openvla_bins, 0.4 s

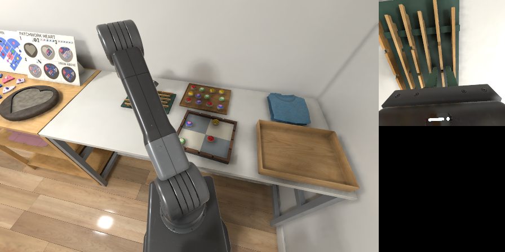R -259 -145 977, 0 64 77, -22 75 -62, 20. Base. Camera 1513, 0 -64 -77

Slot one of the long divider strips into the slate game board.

128 129 129 128 128 128 1 128 128 128
